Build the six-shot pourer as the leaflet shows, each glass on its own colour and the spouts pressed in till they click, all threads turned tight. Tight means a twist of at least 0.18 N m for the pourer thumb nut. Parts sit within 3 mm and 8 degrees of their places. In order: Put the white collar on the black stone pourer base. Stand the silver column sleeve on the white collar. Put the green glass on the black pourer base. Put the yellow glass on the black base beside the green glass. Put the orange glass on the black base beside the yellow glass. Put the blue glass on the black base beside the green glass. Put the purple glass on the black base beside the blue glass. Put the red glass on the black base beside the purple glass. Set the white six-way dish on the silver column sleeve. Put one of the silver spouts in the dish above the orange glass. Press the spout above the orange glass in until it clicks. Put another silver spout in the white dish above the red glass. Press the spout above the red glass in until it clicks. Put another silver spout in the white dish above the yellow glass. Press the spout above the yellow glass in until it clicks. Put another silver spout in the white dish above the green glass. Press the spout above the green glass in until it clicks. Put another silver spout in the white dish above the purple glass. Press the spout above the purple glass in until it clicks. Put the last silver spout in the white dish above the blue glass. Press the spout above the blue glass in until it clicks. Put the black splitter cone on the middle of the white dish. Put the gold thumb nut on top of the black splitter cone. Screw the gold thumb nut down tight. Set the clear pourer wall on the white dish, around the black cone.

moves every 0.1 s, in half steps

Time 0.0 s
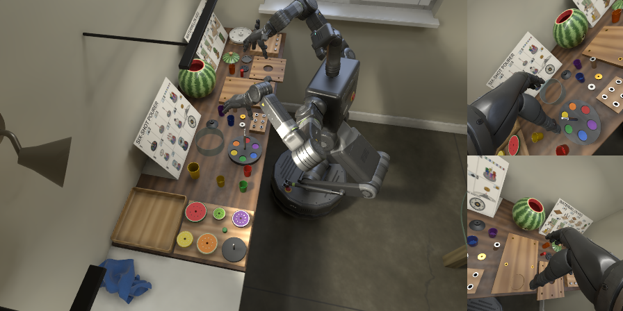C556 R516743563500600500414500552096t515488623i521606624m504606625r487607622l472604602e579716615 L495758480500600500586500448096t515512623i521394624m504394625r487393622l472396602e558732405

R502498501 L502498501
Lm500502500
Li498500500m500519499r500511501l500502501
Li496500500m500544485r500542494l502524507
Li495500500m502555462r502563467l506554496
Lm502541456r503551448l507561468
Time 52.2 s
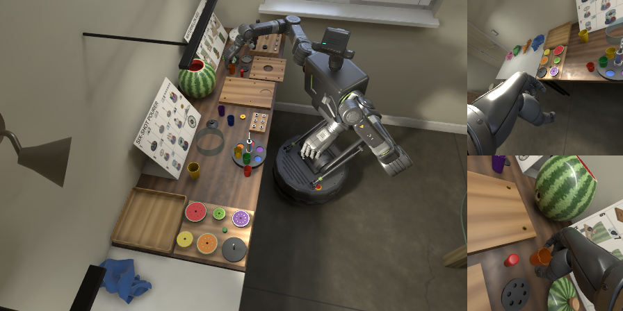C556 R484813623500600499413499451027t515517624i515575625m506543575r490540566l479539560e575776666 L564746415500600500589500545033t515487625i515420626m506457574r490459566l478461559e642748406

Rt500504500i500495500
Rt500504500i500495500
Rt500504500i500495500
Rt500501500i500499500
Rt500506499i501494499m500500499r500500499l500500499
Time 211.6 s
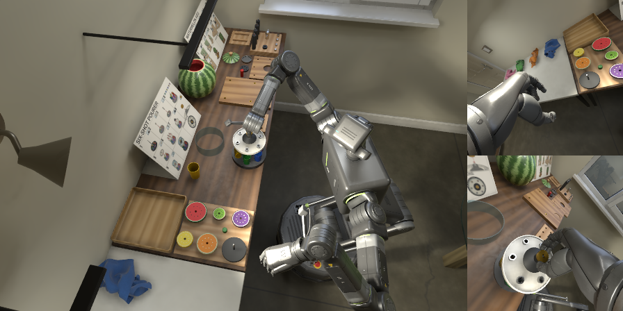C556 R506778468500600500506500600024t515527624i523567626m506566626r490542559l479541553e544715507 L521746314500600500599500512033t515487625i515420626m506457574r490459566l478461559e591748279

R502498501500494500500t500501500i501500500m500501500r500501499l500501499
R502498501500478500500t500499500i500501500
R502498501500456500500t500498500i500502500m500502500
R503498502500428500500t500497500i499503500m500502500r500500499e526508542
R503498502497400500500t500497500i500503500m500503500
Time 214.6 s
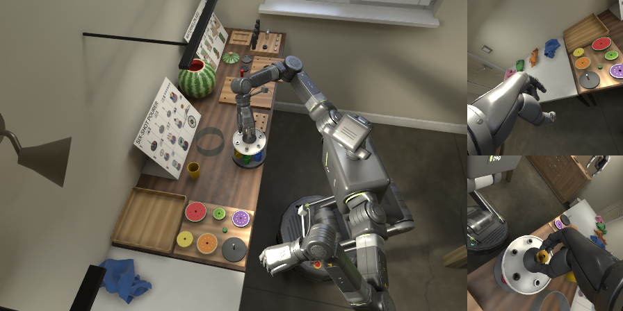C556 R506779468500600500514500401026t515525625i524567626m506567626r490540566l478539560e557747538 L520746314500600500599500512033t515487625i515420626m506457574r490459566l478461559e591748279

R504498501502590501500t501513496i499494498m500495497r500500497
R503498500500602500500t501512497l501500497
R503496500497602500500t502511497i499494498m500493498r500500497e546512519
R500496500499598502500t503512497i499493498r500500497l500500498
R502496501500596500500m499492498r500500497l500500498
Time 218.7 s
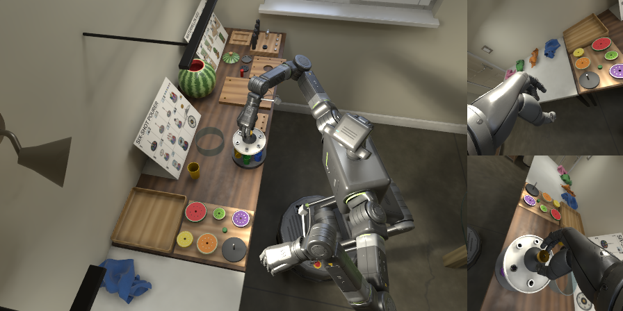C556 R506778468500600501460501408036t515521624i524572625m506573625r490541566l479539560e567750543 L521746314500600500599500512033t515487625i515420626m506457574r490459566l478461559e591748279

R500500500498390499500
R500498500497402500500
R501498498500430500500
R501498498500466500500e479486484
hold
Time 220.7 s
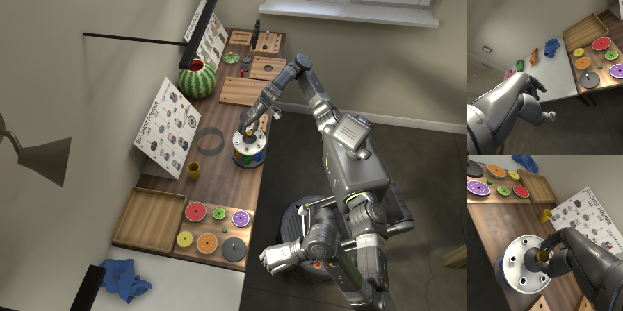C556 R506779468500600500405500470022t515528624i524565625m506566625r490540560l479540554e567748543 L521746314500600500599500512033t515487625i515420626m506457574r490459566l478461559e591748279

R502498501500604500500t501511497i499495498m500495498r500501497l500501498
R500498500500608500500t501509498i499495499l500501498e439420441
R500498500500612500500m500496499
R502498501500614500500r499501499l500501499e434418415
R502498501500616500500l500501499
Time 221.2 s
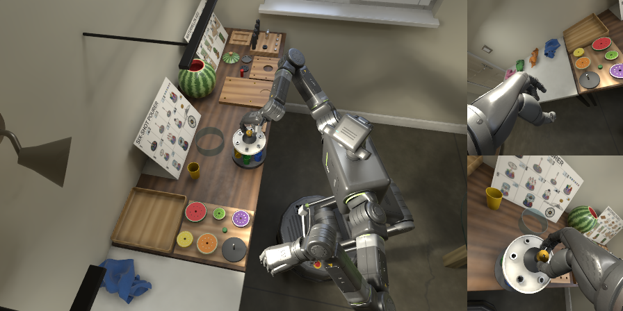C556 R506779468500600499420501560023t515528624i524566625m506566625r490541557l478541552e553729528 L521746314500600500599500512033t515487625i515420626m506457574r490459566l478461559e591748279

R502498501502616501500t500508498i499496498r500501499e449434409
R502498501503614500500i499496499r500502499e460440410
R503498502500602500500t500507499m500497499e474454428
R503498502500582500500t501508498m500496498e487464445
R503498502500548500500
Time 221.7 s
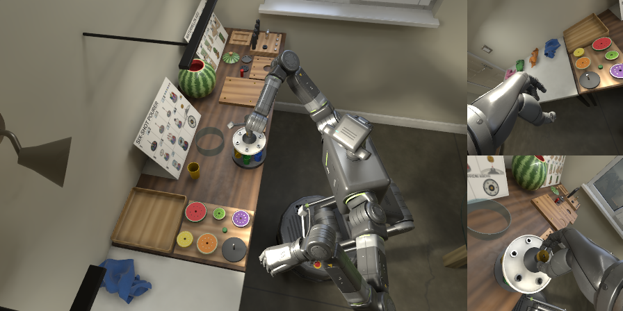C556 R506779468500600500498500600023t515528624i524566625m506566625r490543556l478542551e544716509 L520746314500600500599500512033t515487625i515420626m506457574r490459566l478461559e591748279

Rm500496499
Rt500507499
hold
hold
R503498502500494500500t500504499i500498499m500498499
R503498502500486500500t500500499i500501500m500500499
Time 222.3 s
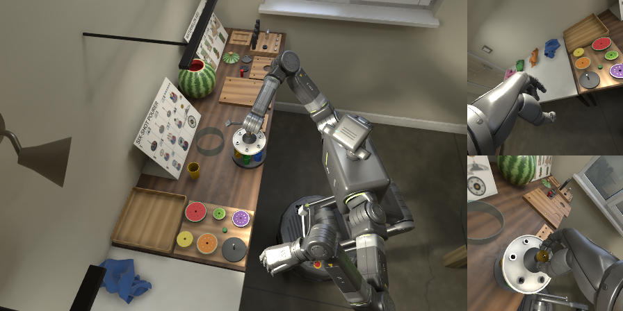C556 R506779468500600500505500600023t515527624i524566625m506566625r490543556l478542551e544715507 L521746314500600500599500512033t515487625i515420626m506457574r490459566l478461559e591748279

R503498502499466502500t500499500m500501500e514498515
R502498501499442502500t500498500i500502500m500502500
R502498501500412500500t500498500i500502500m500503500
R502498501498390499500t500497500i500503500m500503500e543534575
R502500501498380499500t500496500i500504500m500505500r500498504l500499503
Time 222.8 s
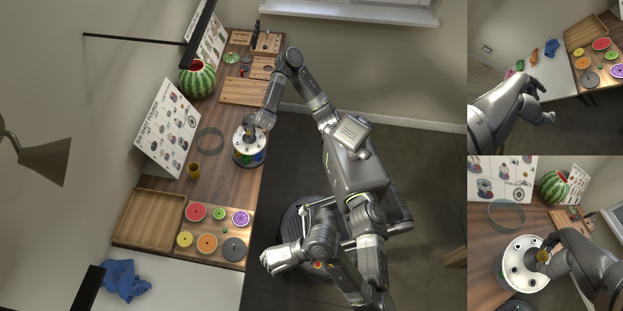C556 R506779468500600500458500591029t515525624i524569625m506569625r490543556l478542551e550718517 L521746314500600500599500512033t515487625i515420626m506457574r490459566l478461559e591748279

R502498501499378502500r500499503e552588604
R503498502499376502500r500498507l501498506e553616605
R502498504499378502500r500500504l500499503
R502500504499382502500t500499500r500500504l500500503
R500498503499388502500r500500502l500500502
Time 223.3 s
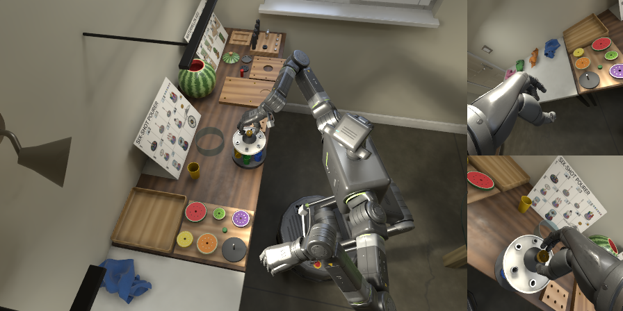C556 R506779468501600500400501497036t515521624i524572625m506573625r490541563l478540556e564742540 L521746314500600500599500512033t515487625i515420626m506457574r490459566l478461559e591748279

R500498503500392500500r500500502
R502498501500394500500
R500498500498394499500r500500501l501500501
R500498500497392500500r500499501e491500496
R500498500497390500500
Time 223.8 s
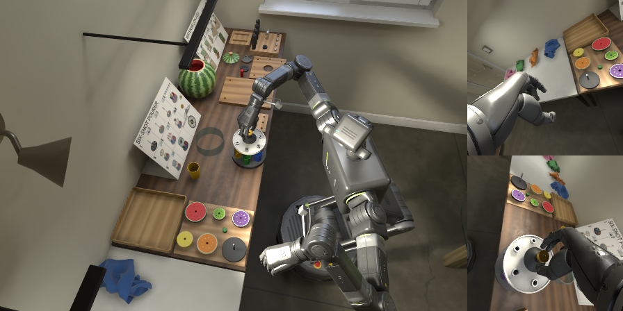C556 R506779468501600501443501418037t515521624i524572625m506573625r490541565l479540559e568751544 L521746314500600500599500512033t515487625i515420626m506457574r490459566l478461559e591748279

R500498500497386500500r500499501l500499501
R500500500498390499500
R500500500500402500500
R501498498500432500500
R503496500500466500500
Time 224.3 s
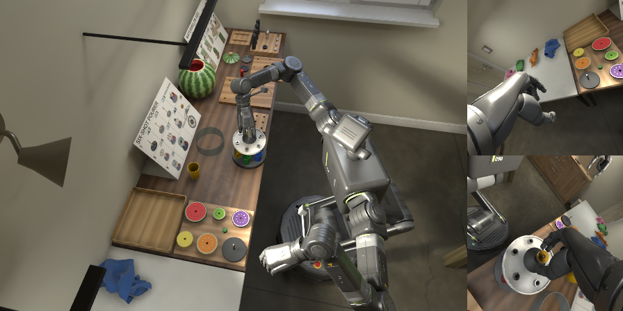C556 R506779468500600500524500403037t515521624i524572625m506573625r490540566l478539560e555747537 L520746314500600500599500512033t515487625i515420626m506457574r490459566l478461559e591748279

R504498501500490500500
R503498502
hold
hold
hold
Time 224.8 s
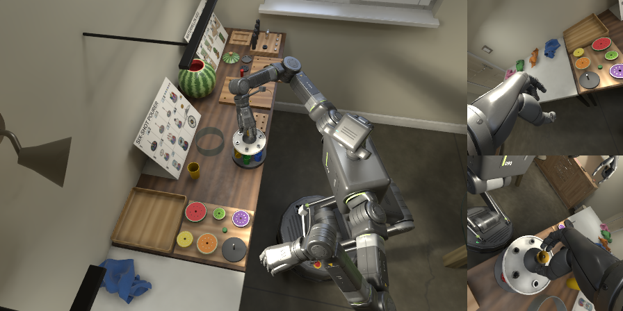C556 R506779468500600500529500404037t515521624i524572625m506573625r490540566l478539560e554747536 L521746314500600500599500512033t515487625i515420626m506457574r490459566l478461559e591748279

Re501492498
R500500500
hold
hold
hold
R503498500500504500500t500502500i500497500m500498500
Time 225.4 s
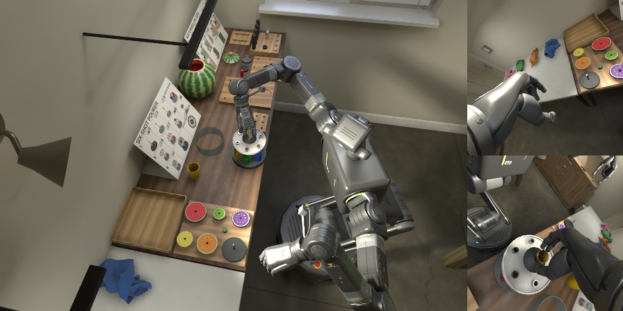C556 R506779468500600500528500404037t515521624i524572625m506573625r490540566l478539560e554746536 L520746314500600500599500512033t515487625i515420626m506457574r490459566l478461559e591748279

R503498500500512500500t500505500i500495500m500495500
R503496500500532500500
R503496502500554500500t500504500i500495500m500495500
R503498502499580502500t500501500i499500500m499500500
R503498502500598503500t501507498i499496499m500497499r500500499l501501499
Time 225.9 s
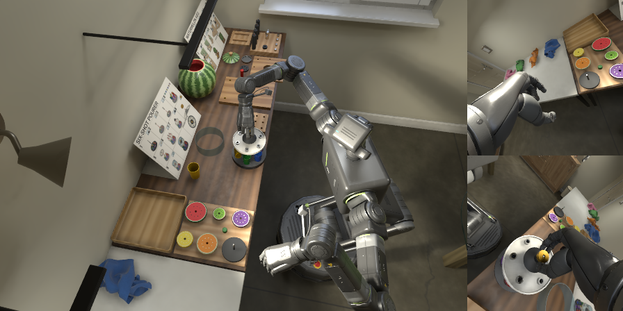C556 R506779468501600500493500400026t515525624i524567625m506567625r490540566l478539560e561749540 L521746314500600500599500512033t515487625i515420626m506457574r490459566l478461559e591748279

R503498500500604500500t501515496i499493498m500493498r500500497l501500497e554514525
R501498498500600500500t502519495i499490498m500491497
R501496498499596502500t502518495i499490497m500491497r500500497l501500497
R501496498499596502500r500500497l501500497
R500498500500596500500t503515496i499492498m500493498
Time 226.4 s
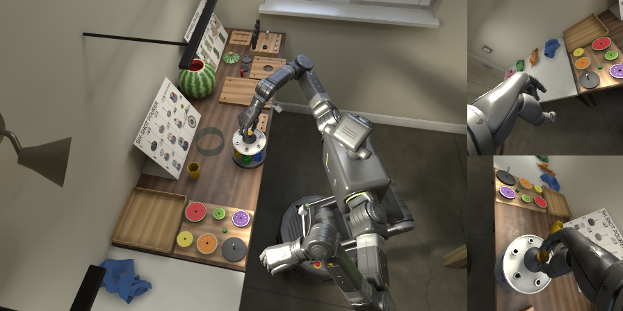C556 R506779468500600500419500441022t514528624i524565625m506566625r490540562l479539556e570751544 L521746314500600500599500512033t515487625i515420626m506457574r490459566l478461559e591748279

R500498500500596500500t503513497i499493499r500500497l500500498e479456482
R500498500500600500500t503512497i499494499m499494498r500500497l500500498
R500498500500602500500t503511497i499495498m499495498
R500498500500608500500t502508498i499496498m500496498r500501498l500501498
R500498500500612500500t502507499i499496499m500497499e432414424
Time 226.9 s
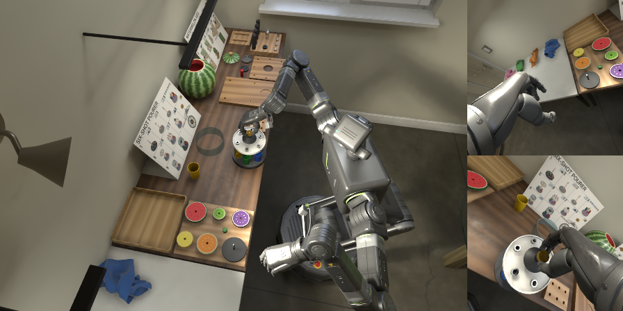C556 R506779468500600499403500523022t515528624i524565625m506566625r491540558l479539553e560737536 L521746314500600500599500512033t515487625i515420626m506457574r490459566l478461559e591748279

R500498500500616500500
R500498500501618498500t502509498r499501499l500501499e434426408
R500498500501618498500e443438407
R502498501501614498500t503507498i499497499r500501499e459442411
R502498501501600498500t503506499m500498499r500502499l500501500
